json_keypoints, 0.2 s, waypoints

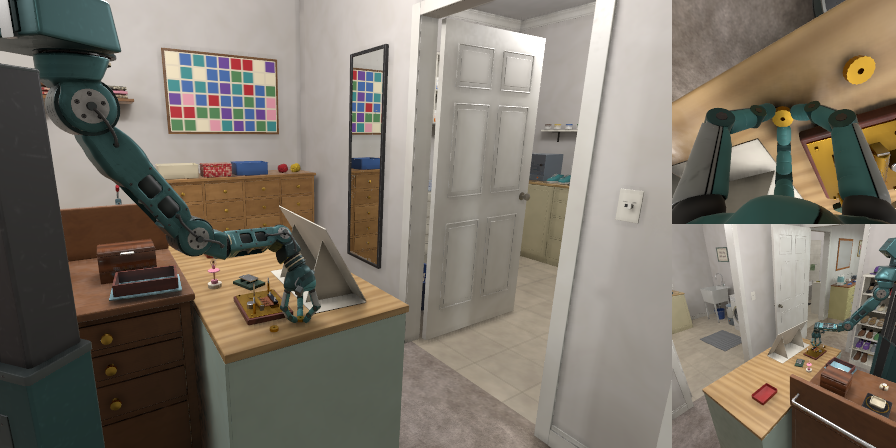R 463 -282 13, 0 0 -100, 15 99 0, 20, tips 0 -20 150, 15 9 149, -15 9 150. Base. Camera -525 -694 545, 93 29 -23, 30 -96 1
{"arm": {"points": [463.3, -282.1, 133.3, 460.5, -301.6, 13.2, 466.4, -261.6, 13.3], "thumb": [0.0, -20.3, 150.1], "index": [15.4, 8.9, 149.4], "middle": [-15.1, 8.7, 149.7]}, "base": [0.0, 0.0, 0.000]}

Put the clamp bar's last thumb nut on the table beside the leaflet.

{"arm": {"points": [463.3, -282.2, 133.8, 459.6, -309.1, 13.7, 467.7, -254.2, 13.9], "thumb": [0.0, -25.8, 153.1], "index": [23.3, 13.6, 152.6], "middle": [-23.4, 13.4, 152.9]}}
